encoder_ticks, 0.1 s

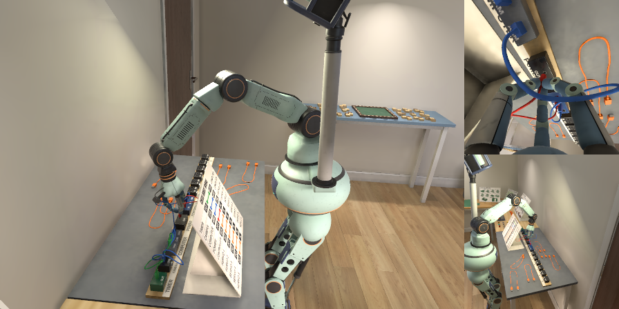R joints -27 55 79 -3 56 83, 469 248 87, -21 -12 -97, 59 -81 -3, 4, tips 0 -11 147, 8 4 146, -7 6 147. Torso joints 313. Base. Camera 201 1372 843, 6 -91 -41, -100 -8 4
1738,2669,2945,2013,2687,2994,4,0,-11,147,8,4,146,-7,6,147,313,0,0,2048

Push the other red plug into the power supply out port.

1738,2674,2944,2013,2683,2994,0,0,-8,146,9,5,146,-5,3,146,313,0,0,2048
